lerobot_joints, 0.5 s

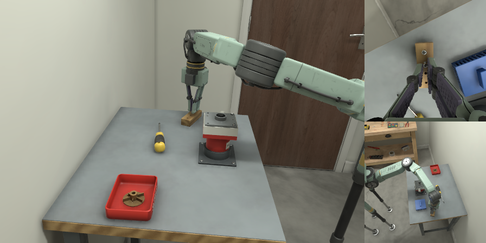R joints -1 108 96 82 72 87 45, 671 -375 53, 0 0 -100, -83 56 0, 8. Torso joints 584. Base. Camera 820 630 473, -10 -90 -43, -100 9 4
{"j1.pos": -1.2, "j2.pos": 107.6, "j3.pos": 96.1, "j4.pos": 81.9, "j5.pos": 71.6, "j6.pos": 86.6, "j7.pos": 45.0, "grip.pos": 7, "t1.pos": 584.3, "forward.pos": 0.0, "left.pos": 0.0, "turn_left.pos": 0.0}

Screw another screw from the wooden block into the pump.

{"j1.pos": -1.1, "j2.pos": 110.3, "j3.pos": 94.0, "j4.pos": 80.0, "j5.pos": 69.3, "j6.pos": 89.7, "j7.pos": 45.1, "grip.pos": 5, "t1.pos": 584.3, "forward.pos": -0.1, "left.pos": 0.1, "turn_left.pos": 0.0}
